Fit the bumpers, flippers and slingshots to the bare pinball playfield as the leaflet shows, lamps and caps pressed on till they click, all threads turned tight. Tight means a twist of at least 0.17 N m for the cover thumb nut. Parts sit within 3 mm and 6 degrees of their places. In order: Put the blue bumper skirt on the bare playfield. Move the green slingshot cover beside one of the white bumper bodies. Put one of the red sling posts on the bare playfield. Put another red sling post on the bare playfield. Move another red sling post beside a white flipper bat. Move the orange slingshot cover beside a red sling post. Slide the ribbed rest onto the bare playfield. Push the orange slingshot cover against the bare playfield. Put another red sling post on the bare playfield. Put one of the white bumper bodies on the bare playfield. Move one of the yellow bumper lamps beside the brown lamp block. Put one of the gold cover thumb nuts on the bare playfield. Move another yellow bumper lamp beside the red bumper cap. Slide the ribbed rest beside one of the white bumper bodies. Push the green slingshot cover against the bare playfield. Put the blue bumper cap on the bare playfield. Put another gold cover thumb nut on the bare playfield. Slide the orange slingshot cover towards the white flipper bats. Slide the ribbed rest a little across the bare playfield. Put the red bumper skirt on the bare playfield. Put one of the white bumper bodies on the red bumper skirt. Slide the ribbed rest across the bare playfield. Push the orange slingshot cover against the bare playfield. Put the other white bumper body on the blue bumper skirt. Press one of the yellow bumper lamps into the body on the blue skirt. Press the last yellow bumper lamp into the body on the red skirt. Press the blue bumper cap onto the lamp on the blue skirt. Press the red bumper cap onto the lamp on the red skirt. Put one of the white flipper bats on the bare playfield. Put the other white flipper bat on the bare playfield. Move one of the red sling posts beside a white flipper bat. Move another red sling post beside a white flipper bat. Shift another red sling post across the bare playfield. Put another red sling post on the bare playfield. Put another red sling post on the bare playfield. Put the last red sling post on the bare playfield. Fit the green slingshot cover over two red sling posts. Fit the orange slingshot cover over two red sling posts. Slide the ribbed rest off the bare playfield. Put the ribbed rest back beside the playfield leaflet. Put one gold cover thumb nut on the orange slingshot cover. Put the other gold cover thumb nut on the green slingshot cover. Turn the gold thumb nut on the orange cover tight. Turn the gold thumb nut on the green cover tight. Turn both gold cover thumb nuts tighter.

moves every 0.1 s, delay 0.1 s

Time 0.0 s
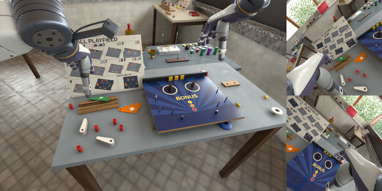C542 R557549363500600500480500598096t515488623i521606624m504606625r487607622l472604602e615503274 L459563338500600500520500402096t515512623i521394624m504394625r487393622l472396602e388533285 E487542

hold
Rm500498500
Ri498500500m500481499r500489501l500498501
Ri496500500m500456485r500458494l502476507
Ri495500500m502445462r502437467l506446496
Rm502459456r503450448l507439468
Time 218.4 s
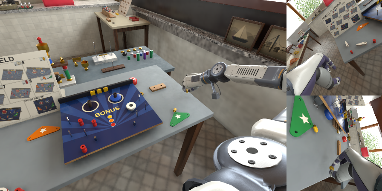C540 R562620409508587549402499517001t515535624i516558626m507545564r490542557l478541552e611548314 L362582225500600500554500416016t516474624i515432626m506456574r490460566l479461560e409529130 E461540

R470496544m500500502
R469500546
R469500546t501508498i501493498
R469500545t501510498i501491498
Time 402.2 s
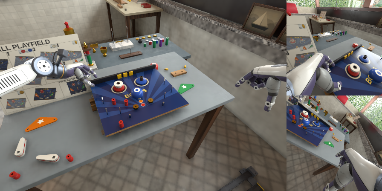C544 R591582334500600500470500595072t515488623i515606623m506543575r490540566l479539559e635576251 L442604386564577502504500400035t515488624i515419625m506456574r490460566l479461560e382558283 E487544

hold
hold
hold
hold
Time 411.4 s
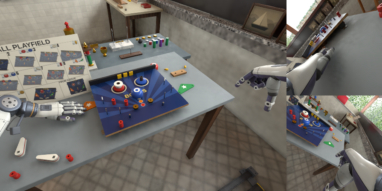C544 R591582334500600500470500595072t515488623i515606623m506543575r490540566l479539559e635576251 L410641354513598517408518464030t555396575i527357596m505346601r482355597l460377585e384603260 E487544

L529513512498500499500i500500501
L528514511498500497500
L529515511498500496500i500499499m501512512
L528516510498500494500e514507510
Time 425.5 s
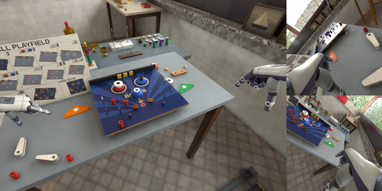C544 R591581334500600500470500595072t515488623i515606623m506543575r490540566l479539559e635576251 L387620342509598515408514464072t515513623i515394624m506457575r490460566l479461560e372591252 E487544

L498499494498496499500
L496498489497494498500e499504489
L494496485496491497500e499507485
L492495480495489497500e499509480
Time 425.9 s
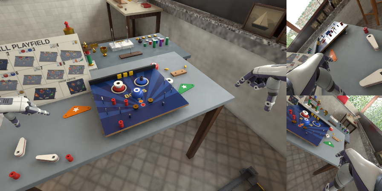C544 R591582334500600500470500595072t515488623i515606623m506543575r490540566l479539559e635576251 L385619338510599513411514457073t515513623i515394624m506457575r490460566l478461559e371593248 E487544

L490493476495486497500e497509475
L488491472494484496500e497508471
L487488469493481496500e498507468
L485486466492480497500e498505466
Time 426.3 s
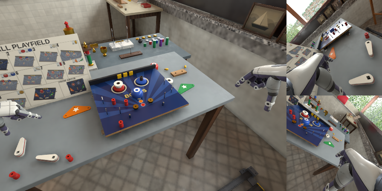C544 R591581334500600500470500595072t515488623i515606623m506543575r490540566l479539559e635576251 L381616329512599508421515441073t515513623i515394624m506457575r490460566l478461559e370596237 E487544

L484483464492478498500e498503464
L484480462493477499500e497499462
L486476462493477500500e497496462
L488474462493477501500e497493463
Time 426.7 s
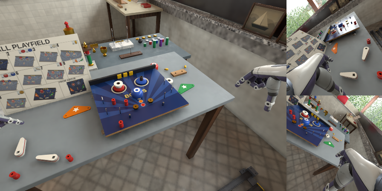C544 R591582334500600500470500595072t515488623i515606623m506543575r490540566l479539559e635576251 L374608313513599502446508416073t515513623i515394624m506457575r490460566l478461559e369596222 E487544

L490473464494476502500e498490465
L492472466495477503500e498487467
L496472469496478503500e498485469
L499472472497480503500e497483473
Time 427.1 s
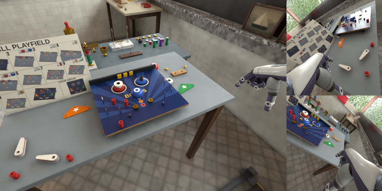C544 R591582334500600500470500595072t515488623i515606623m506543575r490540566l479539559e635576251 L371597299509600499475501403073t515513623i515394624m506457575r490460566l478461559e368592209 E487544

L502474476498481504500e497481476
L504476480498483504500e497482480
L506479484499485504500e498483484
L506482487500488504500e498485487
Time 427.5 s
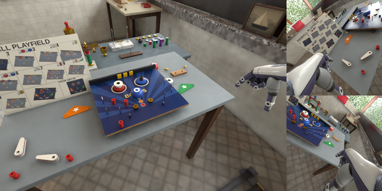C544 R591581334500600500470500595072t515488623i515606623m506543575r490540566l479539559e635576251 L372587291504600499499499400073t515513623i515394624m506457575r490460566l478461559e367585201 E487544

L506485490500490503500e498487489
L506489493500493503500e498489493
L504492496501495502500e499491495
L502496497e500495497
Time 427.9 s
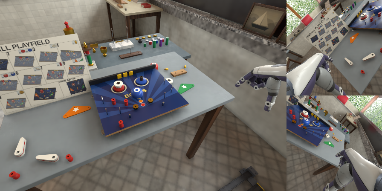C544 R591581334500600500470500595072t515488623i515606623m506543575r490540566l479539559e635576251 L374582288500600500510500400073t515513623i515394624m506457575r490460566l478461559e367581197 E487544

L501498499500499500500e500499499
hold
hold
hold
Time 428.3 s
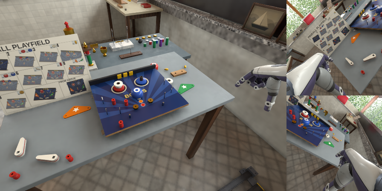C544 R591582334500600500470500595072t515488623i515606623m506543575r490540566l479539559e635576251 L374582288500600500511500401073t515513623i515394624m506457575r490460566l478461559e367581197 E487544

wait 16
Ri501500500m500500501
Ri503500500m499502515
Ri506500501m499518538
Ri507500501m500549547
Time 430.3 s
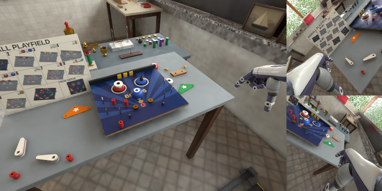C544 R591582334500600500470500595076t515488623i519607624m505551604r490540566l479539559e635576251 L374582288500600500510500401073t515513623i515394624m506457575r490460566l478461559e367581197 E487544

Rm501558532
Ri503499500m501539511
Rm501520500
hold
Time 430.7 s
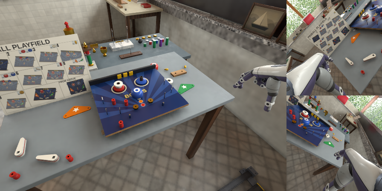C544 R591582334500600500470500595096t515487623i524605624m506603625r490540566l479539559e635576251 L374582288500600500510500401073t515513623i515394624m506457575r490460566l478461559e367581197 E487544

Rm500505500
hold
hold
Re498507504
Re496514507
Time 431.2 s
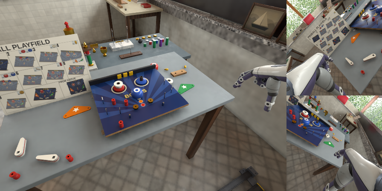C544 R591582334500600500470500595096t515488623i524605624m506606625r490540566l479539559e635576251 L374582288500600500510500401073t515513623i515394624m506457575r490460566l478461559e367581197 E487544

Re494518510
Re493518511
Re492519512
Re490520514
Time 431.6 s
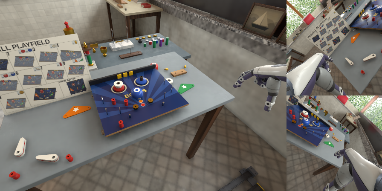C544 R591582334500600500470500595096t515488623i524605624m506606625r490540566l479539559e632583255 L374582288500600500510500401073t515513623i515394624m506457575r490460566l478461559e367581197 E487544

Re489520515
Re488520516
Re487520517
Re485521518
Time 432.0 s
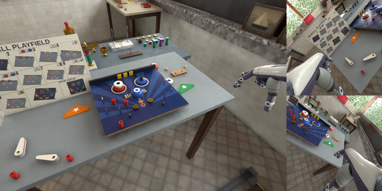C544 R591582334500600500470500595096t515488623i524605624m506606625r490540566l479539559e628592262 L374582288500600500510500401073t515513623i515394624m506457575r490460566l478461559e367581197 E487544

Rt500506501i500496501m500496500e485519518
R497500505t500518502i500483502m500488500
R492500512i500484501m500488500e505489504
R484500524500501500500t500513500i500488500m500488500e513472505
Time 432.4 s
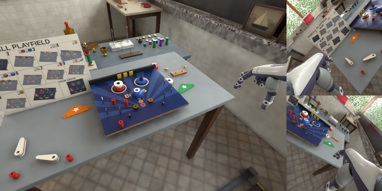C544 R590582336500600500470500595076t515502625i524591626m506596625r490540566l479539559e625595267 L374582288500600500510500401073t515513623i515394624m506457575r490460566l478461559e367581197 E487544

R476500535500502500500t500510500i500490500m500488500e515462513
R473500541500503500500i500495500m500488500e509462524
R472500541i500495500m500495500e505463527
R474499539501502501500i500499500m501500500e498472529
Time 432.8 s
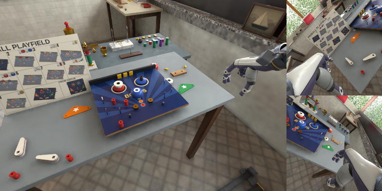C544 R579582352500600499473501596056t515512625i524582625m506583625r490540566l479539559e629579274 L374582288500600500510500401073t515513623i515394624m506457575r490460566l478461559e367580197 E487544

R476499537501503501500t501507500i500496500m500498500r500500499l500500499e486493536 L500500499
R475499538t500501500i500499500m500498500l500499500e474510544
R472500542501502500500t500499500r499500500e466516548
R469500545501502500500m500499500r500500501l500500501
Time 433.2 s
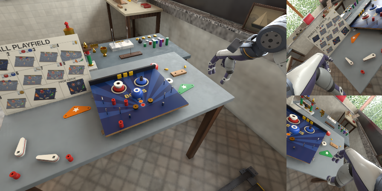C544 R570582368500600499476501597053t515513625i524581625m506582625r490540566l479539559e621580290 L374582287500600500510500401073t515513623i515394624m506457575r490460566l478461559e367581197 E487544

R467500547501503500500
R467500547501503500500
R468500548
R468500548501502500500
